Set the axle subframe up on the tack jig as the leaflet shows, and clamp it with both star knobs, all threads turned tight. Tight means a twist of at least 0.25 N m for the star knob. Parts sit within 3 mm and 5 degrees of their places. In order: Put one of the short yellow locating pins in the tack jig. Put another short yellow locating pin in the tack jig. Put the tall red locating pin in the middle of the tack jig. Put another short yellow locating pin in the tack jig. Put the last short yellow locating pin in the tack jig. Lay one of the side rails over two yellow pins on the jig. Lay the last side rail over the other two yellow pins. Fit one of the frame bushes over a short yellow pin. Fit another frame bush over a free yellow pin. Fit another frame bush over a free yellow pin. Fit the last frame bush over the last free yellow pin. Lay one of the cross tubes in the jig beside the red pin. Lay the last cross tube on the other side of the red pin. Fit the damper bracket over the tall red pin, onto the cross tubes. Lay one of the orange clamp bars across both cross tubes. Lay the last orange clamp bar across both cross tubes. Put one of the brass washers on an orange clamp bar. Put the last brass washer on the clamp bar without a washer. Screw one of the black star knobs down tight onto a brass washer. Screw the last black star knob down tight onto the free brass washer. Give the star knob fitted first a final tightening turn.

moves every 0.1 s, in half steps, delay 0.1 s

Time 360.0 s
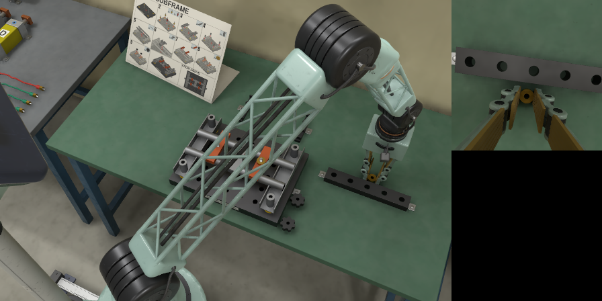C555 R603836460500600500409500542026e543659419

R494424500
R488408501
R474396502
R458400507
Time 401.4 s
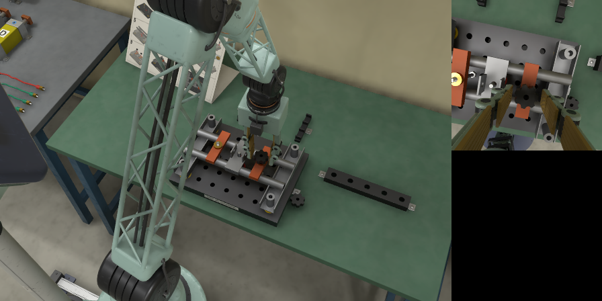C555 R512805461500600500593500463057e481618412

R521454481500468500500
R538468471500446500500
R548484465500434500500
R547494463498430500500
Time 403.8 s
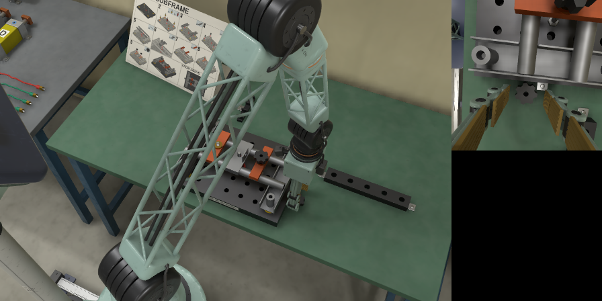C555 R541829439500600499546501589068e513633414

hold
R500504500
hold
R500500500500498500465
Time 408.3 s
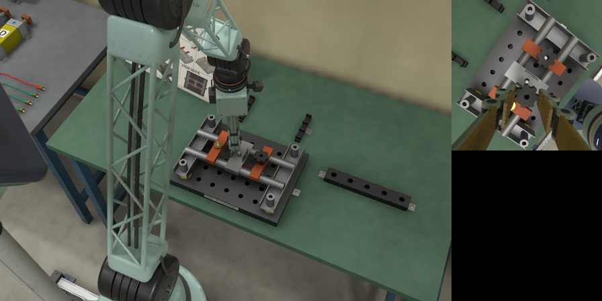C555 R491793469501600499512499401044e464612407

R467506522502428502500
R467510520502428502500
R467514518500432502500
R469518518500436502500
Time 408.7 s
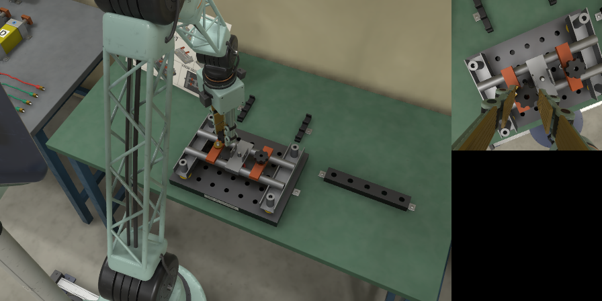C555 R484794474501600499562499421044e461613410

R477524516500452502500
R485528509502470504500
R492518505502486502500
hold
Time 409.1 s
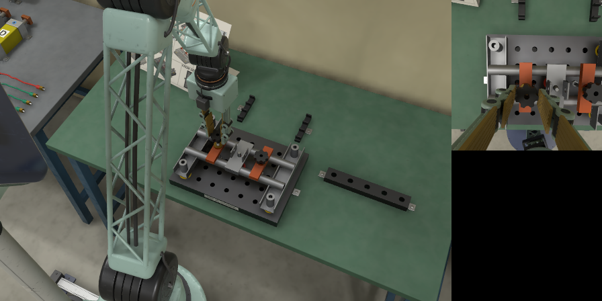C555 R478799477501600499586499449044e460616416

hold
R502500500
hold
hold
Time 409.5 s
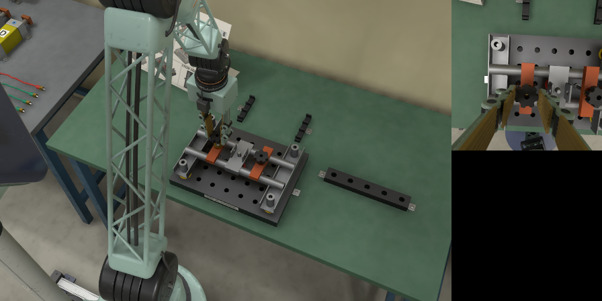C555 R478800477500600500587500450044e460616416

R500504500
R500508500
R500512500
R500512498
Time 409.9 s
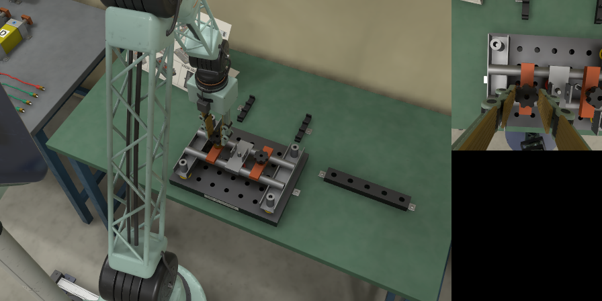C555 R478801477500600500587500450044e460616417

R500512500
R500510500
R500510500
R500508500
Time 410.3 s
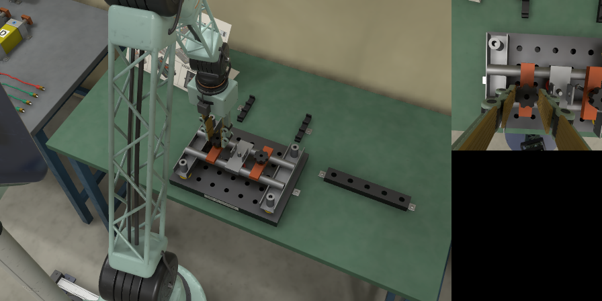C555 R478804477500600500587500450044e461617419

R500504500
hold
hold
R500504500500534500500
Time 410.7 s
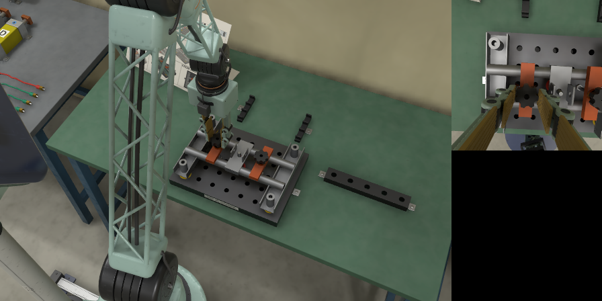C555 R478804477500600500587500450044e461618420

R500502500500568500500
R500502500500584500500
R500502500500584500500
R500502500500584500500
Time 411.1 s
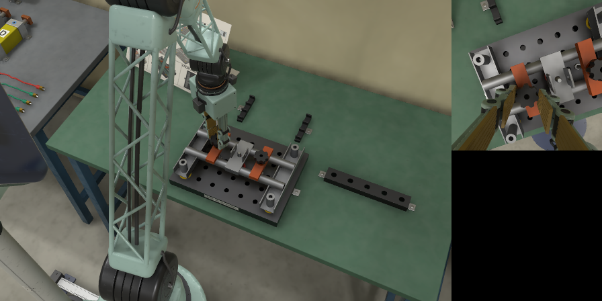C555 R478804477500600500554500416044e461618420

R500502500500584500500
R500502500500584500500
R500502500500584500500
R500502500500584500500
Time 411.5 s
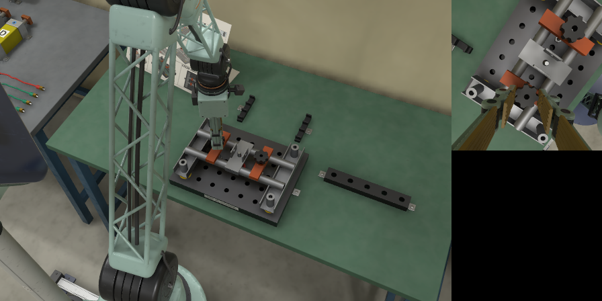C555 R478804477500600500494500400044e461618420

R500502500500584500500
R500502500500584498500
R500502500500582500500
R500502500500582500500
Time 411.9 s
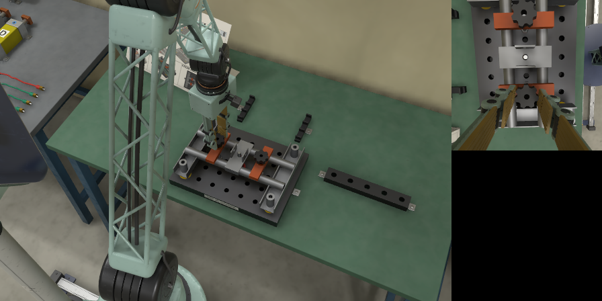C555 R478804477500600499437500423044e461618420

R500502500500584500500
R500502500500584500500
R500502500502584500500
R500502500500584498500
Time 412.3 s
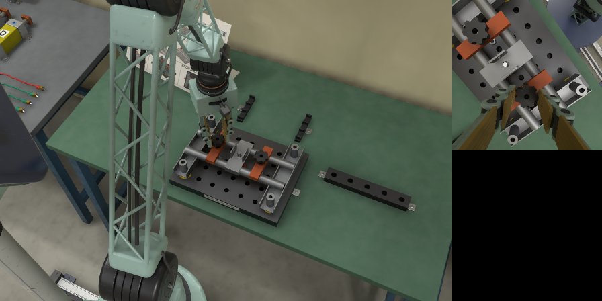C555 R478804477500600500403500474044e461618420

R500502500500582500500
R500502500500582500500
R500502500500584498500
R500502500500584500500
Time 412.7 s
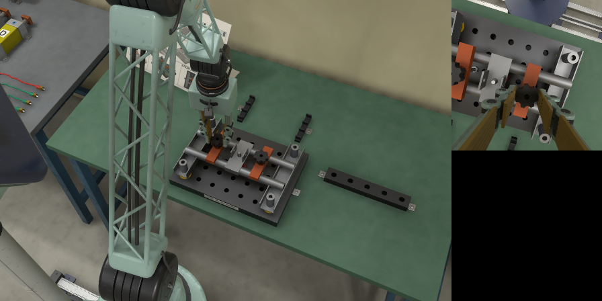C555 R478804477500600500407500535044e461618420

R500502500500584500500
R500502500500582498500
R500502500500582500500
R502502500500584500500
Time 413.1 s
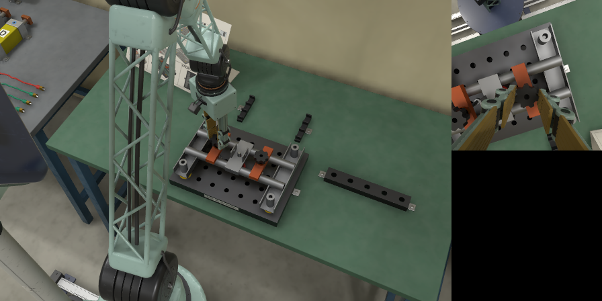C555 R478804477500600500445500583044e461618420

R502502500500584500500
R500502500500584500500
R500502500500582500500
R500502500500582500500
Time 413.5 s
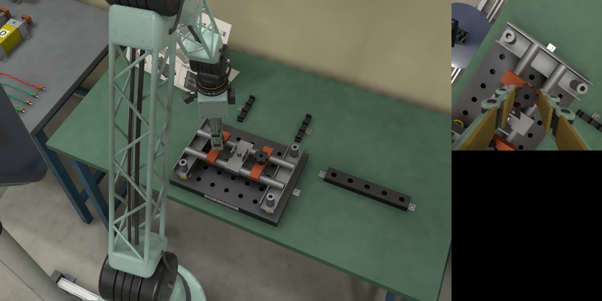C555 R478804477500600500505500600044e461618420

R502502500500584500500
R502502500500584500500
R500502500500584500500
R500502500500582500500
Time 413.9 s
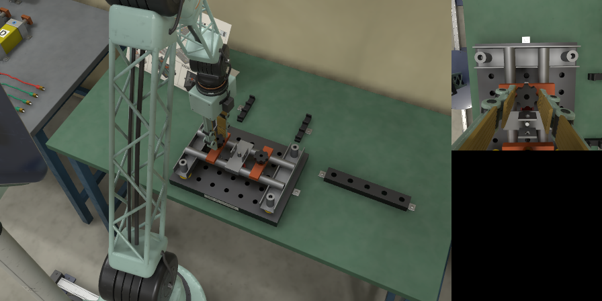C555 R478804477500600500562500578044e461618420

R500502500500582500500
R500502500500584500500
R500502500500584500500
R500502500500584500500
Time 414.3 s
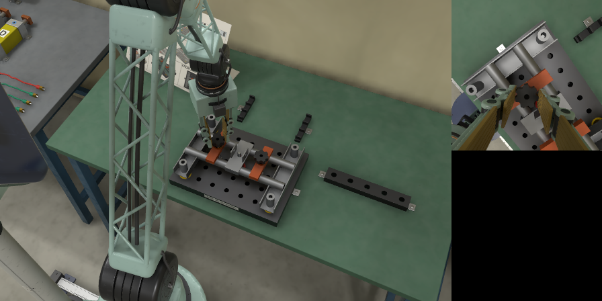C555 R478804477500600500596500527044e461618420

R500502498500564500500
R500502498500532500500
hold
hold
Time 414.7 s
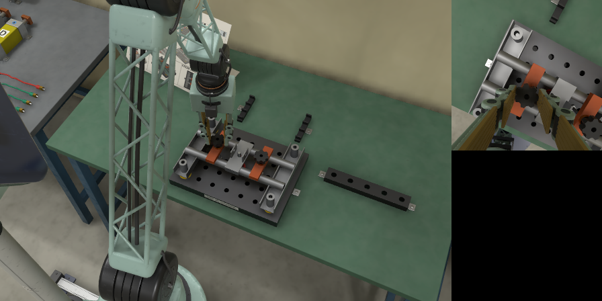C555 R478804477500600500599500489044e461618420

R500502500500498500513
hold
hold
hold
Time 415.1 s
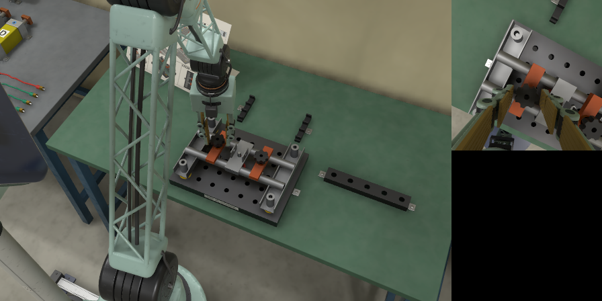C555 R478805477500600500599500490057e461618420

R500500500500494500500
R500500500500466500500
R500500500500436500500
R500500500500420500500
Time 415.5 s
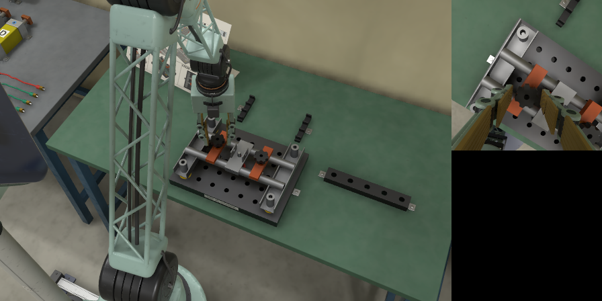C555 R478805477500600500600500507057e461618420

R500500500500418500500
R500500500500418500500
R500500500500418500500
R500500500500418500500
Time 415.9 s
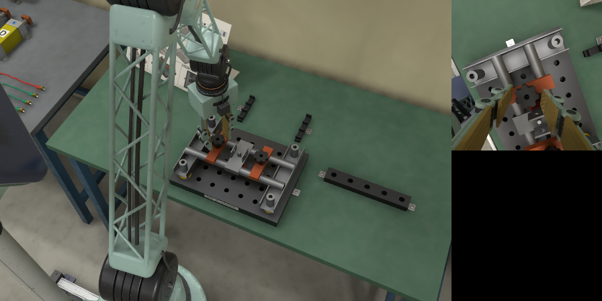C555 R478805477500600500577500563057e461618420

R500500500500418500500
R500500500500418500500
R500500500500420500500
R500500500500420500500
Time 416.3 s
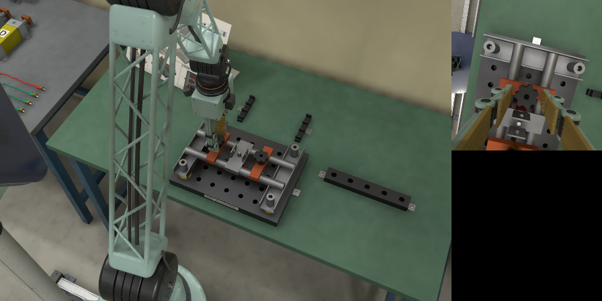C555 R478805477500600500527500596057e461618420

R500500500500418500500
R500500500500418500500
R500500500500418500500
R500500500500418500500
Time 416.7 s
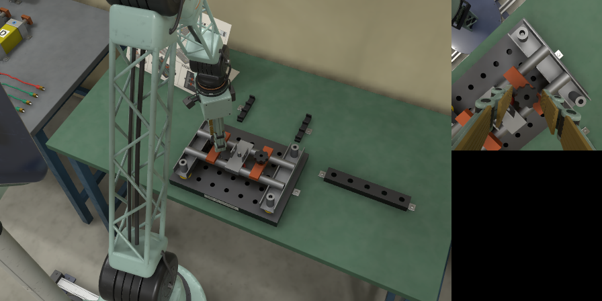C555 R478805477500600500459500591057e461618420

R500500500500420500500
R500500500500420500500
R500500500500418500500
R500500500498418500500
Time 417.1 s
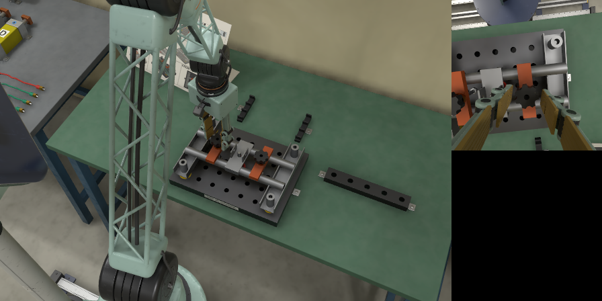C555 R478805477500600500418500558057e461618420

R500500500498418500500
R500500500500418500500
R500500500500420500500
R500500500500420500500
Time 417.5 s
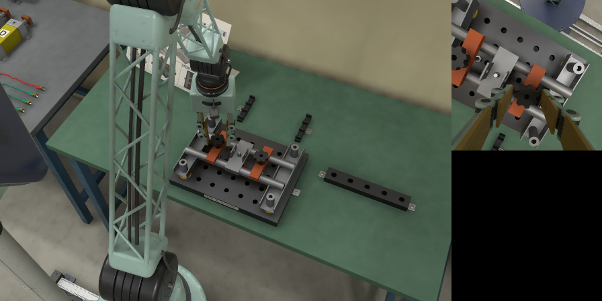C555 R478805477500600500400500500057e461618421

R500500500500418500500
R500500498500418500500
R500500500500418500500
R500500500500418500500
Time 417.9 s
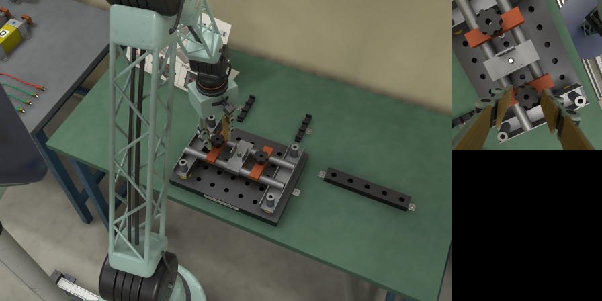C555 R478805477500600500423500436057e461618420

R500500500500420500500
R500500500500420500500
R500500500500418500500
R500500500500418500500
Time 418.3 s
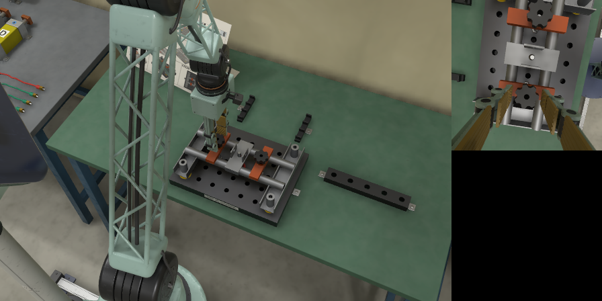C555 R478805477500600500466500406057e461618420

R500500500500418500500
R502500500500420500500
R502500500500420500500
R500500500500418500500
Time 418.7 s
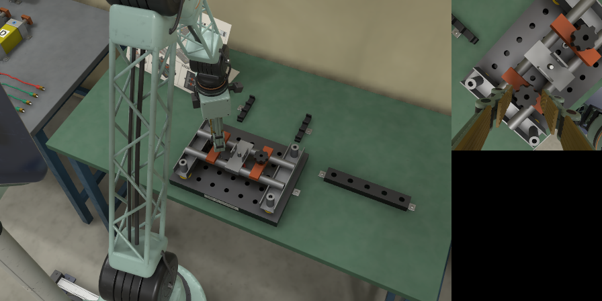C555 R478805477500600500526500404057e461618420

R498500500500418500500
R500500500500440500500
R500500500500474500500
hold
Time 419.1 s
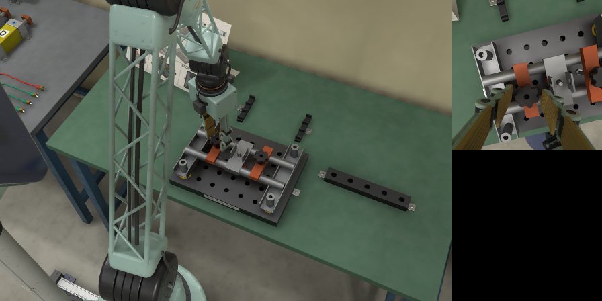C555 R478805477500600500570500428057e461618420

R500500500500500500476
hold
hold
hold
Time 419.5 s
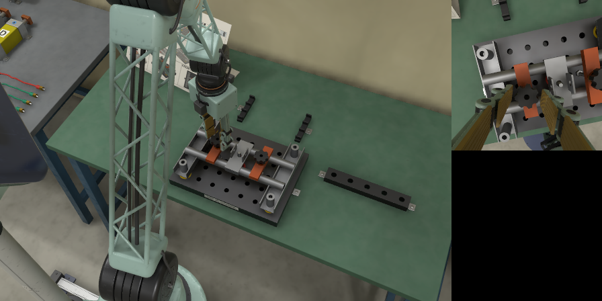C555 R478805477500600500570500429046e461618420

hold
hold
hold
R500500500500522500500
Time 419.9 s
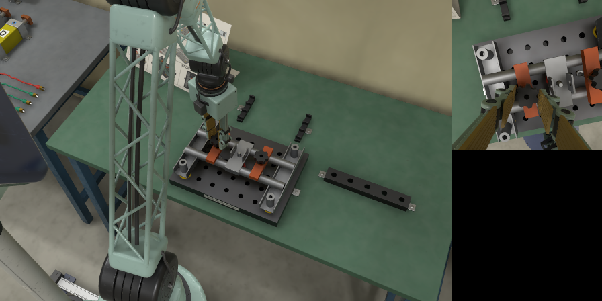C555 R478805477500600500570500429044e461618420

R500500500500556500500
R500500500500576500500
R500500500500580500500
R500500500500582500500
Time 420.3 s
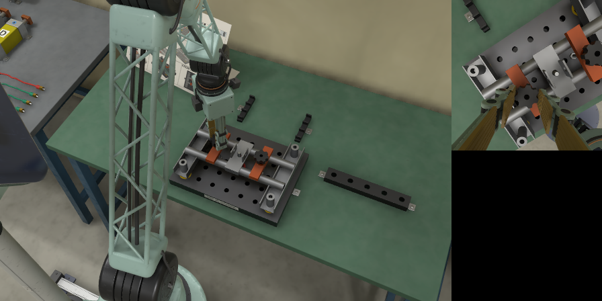C555 R478805477500600500535500406044e461618421

R500500500500582500500
R500500500500582500500
R500500500500582500500
R500500500500582500500
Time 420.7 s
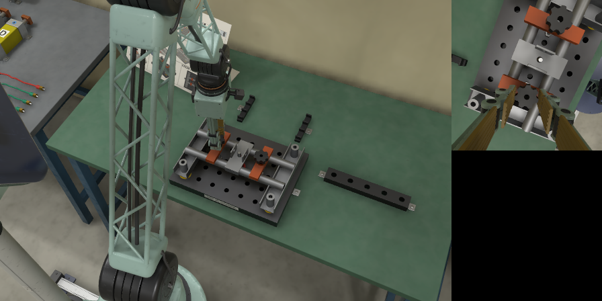C555 R478805477500600500474500403044e461618421

R500500500500582500500
R500500500500580500500
R500500500500582500500
R500500500500582500500
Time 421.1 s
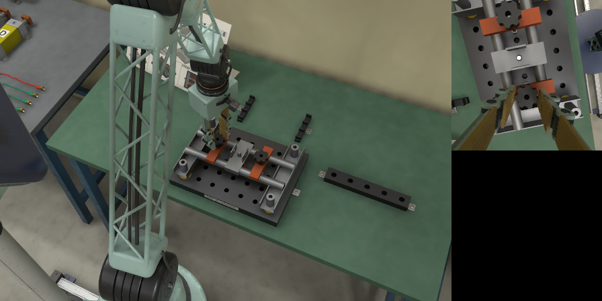C555 R478805477500600500419500442044e461618421

R500500500500582500500
R500500500500582500500
R500500500500580500500
R500500500500580500500
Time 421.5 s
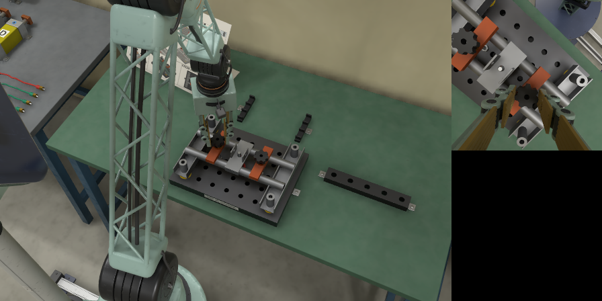C555 R478805477500600500400500492044e461618421

R500500500500582498500
R500500500500582498500
R500500500500582500500
R500500500500582498500
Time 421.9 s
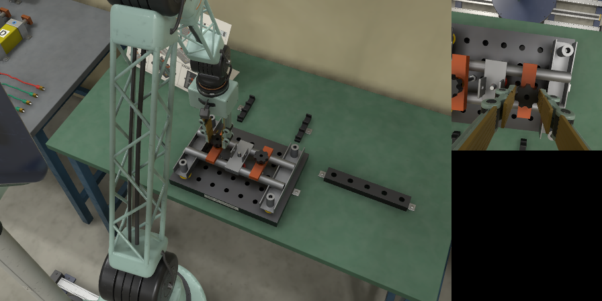C555 R478805477500600500414500550044e461618421

R500500500500582498500
R500500500500582500500
R500500500498580500500
R500500500498582500500
